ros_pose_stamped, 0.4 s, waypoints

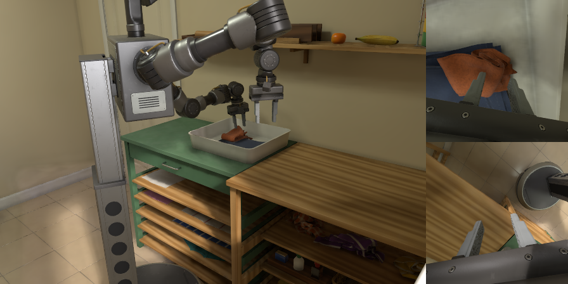R 432 -290 332, 0 0 -100, -98 22 0, 48. L 627 399 92, 11 0 -99, 99 2 11, 40. Base. Camera -150 -1420 704, 30 89 -34, 94 -33 -4
right_pose: {position: {x: 0.4323, y: -0.2899, z: 0.3323}, orientation: {x: -0.626, y: 0.779, z: -0.001, w: 0.001}}
right_gripper: {position: 0.0484}
left_pose: {position: {x: 0.6270, y: 0.3988, z: 0.0916}, orientation: {x: 0.701, y: 0.712, z: 0.038, w: 0.037}}
left_gripper: {position: 0.0402}
base: {forward: 0.0000, left: 0.0000, turn_left: 0.000}

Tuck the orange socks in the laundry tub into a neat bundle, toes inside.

right_pose: {position: {x: 0.4325, y: -0.2898, z: 0.3324}, orientation: {x: -0.626, y: 0.779, z: -0.001, w: 0.001}}
left_pose: {position: {x: 0.6233, y: 0.4117, z: 0.0895}, orientation: {x: 0.671, y: 0.738, z: 0.051, w: 0.047}}
